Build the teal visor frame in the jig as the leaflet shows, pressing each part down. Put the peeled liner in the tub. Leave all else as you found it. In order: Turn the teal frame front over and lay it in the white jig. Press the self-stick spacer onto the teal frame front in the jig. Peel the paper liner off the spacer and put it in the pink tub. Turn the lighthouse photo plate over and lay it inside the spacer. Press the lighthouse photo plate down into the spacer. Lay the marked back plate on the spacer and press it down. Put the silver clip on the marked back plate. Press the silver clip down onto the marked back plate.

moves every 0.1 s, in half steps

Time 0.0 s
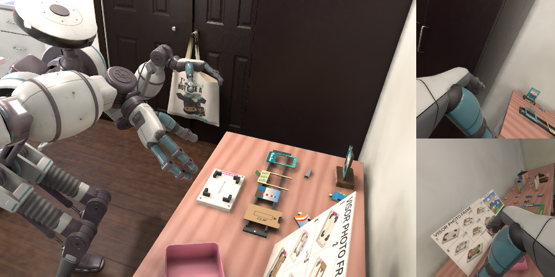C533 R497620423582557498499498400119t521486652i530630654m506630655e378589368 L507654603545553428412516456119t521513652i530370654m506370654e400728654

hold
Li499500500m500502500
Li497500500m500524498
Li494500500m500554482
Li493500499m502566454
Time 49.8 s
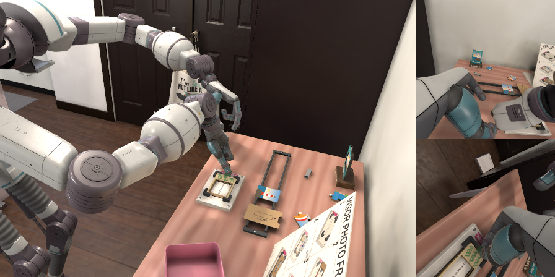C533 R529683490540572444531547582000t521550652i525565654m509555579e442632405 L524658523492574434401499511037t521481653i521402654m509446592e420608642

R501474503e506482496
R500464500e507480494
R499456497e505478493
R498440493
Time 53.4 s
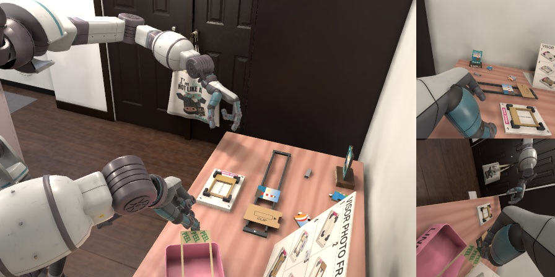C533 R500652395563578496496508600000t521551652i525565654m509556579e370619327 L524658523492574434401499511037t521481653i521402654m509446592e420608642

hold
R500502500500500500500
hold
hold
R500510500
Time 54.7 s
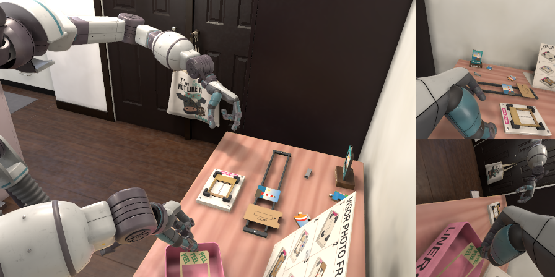C533 R500671394563578496496508600000t521551652i525565654m509556579e368625329 L524658523492574434401499511037t521481653i521402654m509446592e420608642

R500524500
hold
R500504500
hold
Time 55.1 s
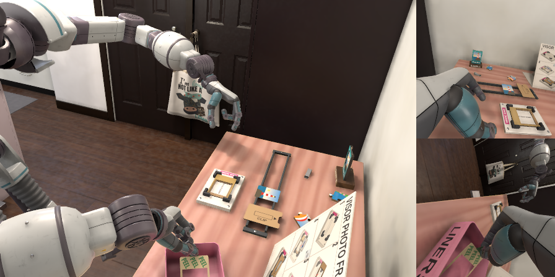C533 R500674394563578496496509600000t521551652i525565654m509556579e367626329 L524658523492574434401499511037t521481653i521402654m509446592e420608642

hold
Rt502507498i501493498
Rt500499500i500499500
Ri500501500
hold
Rt500500499i500501500
Rt500499500i500501500
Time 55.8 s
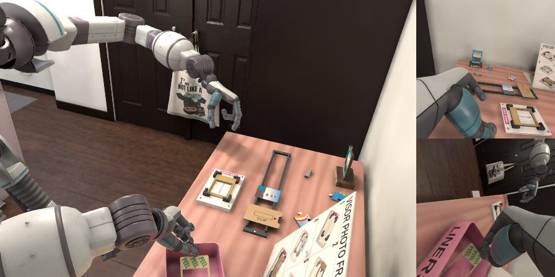C533 R500674395563578496496509600000t521549652i525568655m509556579e367626329 L524658523492574434401499511037t521481653i521402654m509446592e420608642

Rt500495500i499505499m500500501
Rt501490501i499511500m500501504
Rt501489501i499511500m500498508
Ri499508501m500498510
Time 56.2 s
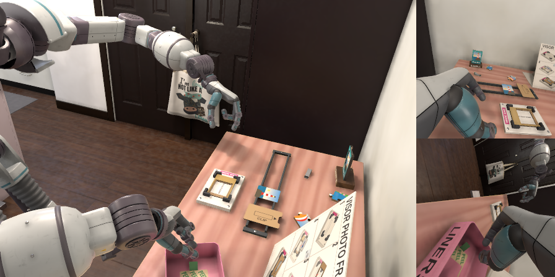C533 R500674395563578496496509600006t521540653i524577654m509556583e367626329 L524658523492574434401499511037t521481653i521402654m509446592e420608642

Rt500496500
Rm500500503
Rm500500503
hold
Rm500500503
hold
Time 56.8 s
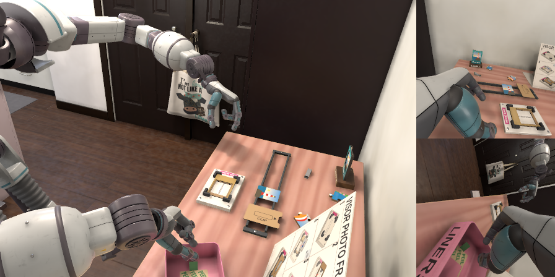C533 R500674395563578496496509600011t521536653i523580655m509554593e367626329 L524658523492574434401499511037t521481653i521402654m509446592e420608642

hold
hold
R500494500 L506502491503500499500t500502500i500498500
R500488500 L512504481505502498500
R500478500502500501500 L523508464508504497500
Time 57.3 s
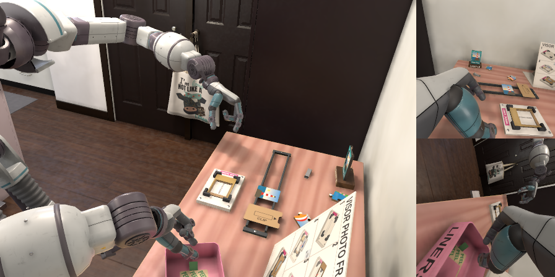C533 R500672395563578496496508600011t521536653i523580655m509554593e367626329 L526658521492576435401500512039t521483653i521401654m509446592e422609641

R502470501504502501500 L532512450510506497500
R504460501505506504500 L543516433514508497500
R504456501506510507500e507480494 L550518421519510495500
R505454504512514509500e509480495 L556520412522510494500
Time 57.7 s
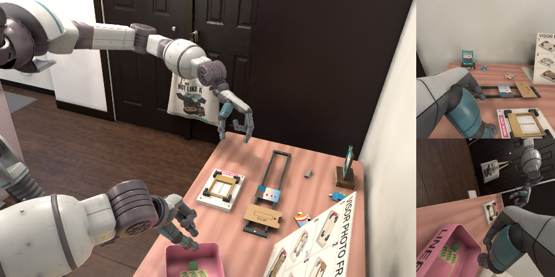C533 R501664395560580496501505600011t521536653i523580655m509554593e368623328 L535662507490583445402501519039t521483653i521401654m509446592e435615630

R504458506515516512500e508484497 L557520409522510494500
R504464506519520516500 L558520407522510494500
R506472507521524517500 L557520409521510491500e576508399
R508480507521526517500 L557522409521510491500e573502397
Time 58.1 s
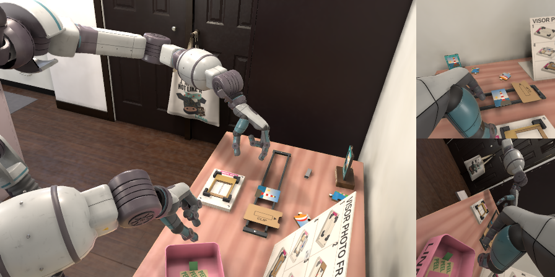C533 R501657397550587499517492598011t521536653i523580655m509554593e370621328 L547667489490590458404501526039t521483653i521401654m509446592e452619610

R507480509521526517500 L557520409522510494500
R505484509522526520500 L553528415522510494500
R508480507523526518500 L547528424517508494500
R506480507523526518500 L536530441513506494500
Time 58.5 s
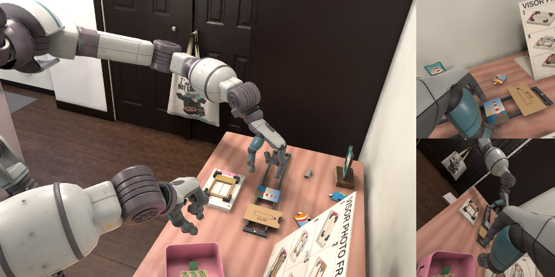C533 R502654399538592505537480591011t521536653i523580655m509554593e372620328 L558673472490595471406500533039t521483653i521401654m509446592e465620589

R505480509521524517500 L528526457510504495500
R503484508516520513500 L518524477506502496500
R502490505510514508500 L509520488503502497500
R501496503505508504500 L503514497
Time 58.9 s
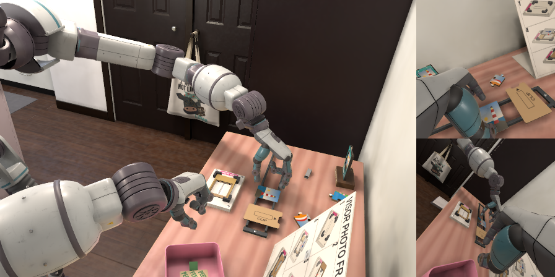C533 R503651400530595510550475583011t521536653i523580655m509554593e373620328 L561677468491597476406500535039t521483653i521401654m509446592e468621579

hold
hold
hold
hold
L500500500e495520496
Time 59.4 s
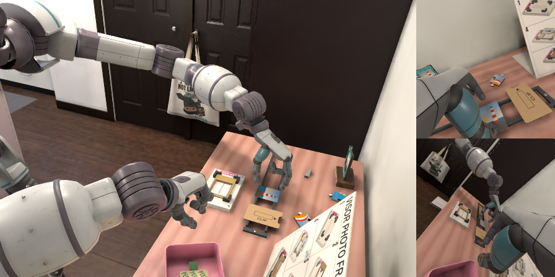C533 R503651400530595510551475583011t521536653i523580655m509554593e373620328 L561677468491597476406500535039t521483653i521401654m509446592e468621579

Le487544490
Le482560484
Le482562480
L498502499e481564477
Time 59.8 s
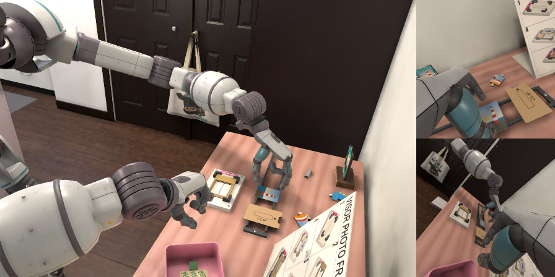C533 R503651400530595510550475583011t521536653i523580655m509554593e373619328 L561677468491597476406500535039t521483653i521401654m509446592e465632576

L499500497e481562473
Le480562469
Le480560464
Le479558461
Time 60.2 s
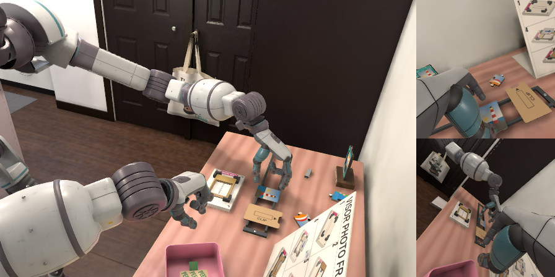C533 R503651400530595510550475583011t521536653i523580655m509554593e373620328 L561677468491597475406500535039t521483653i521401654m509446592e461645570

L501498498e478554457
Le476554452
Le476550447
Le476548446
